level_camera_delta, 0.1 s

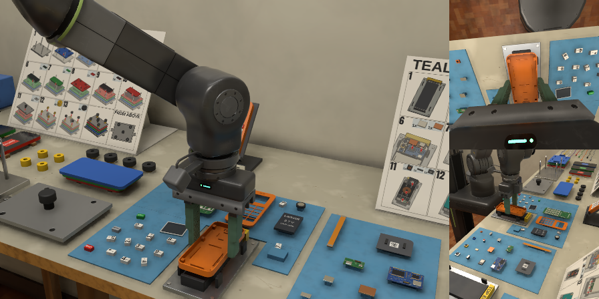R -13 410 592, 0 100 0, -90 0 44, 55. Camera 454, 0 40 92, 100 -1 0

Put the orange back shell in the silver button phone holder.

R501507502501500499491
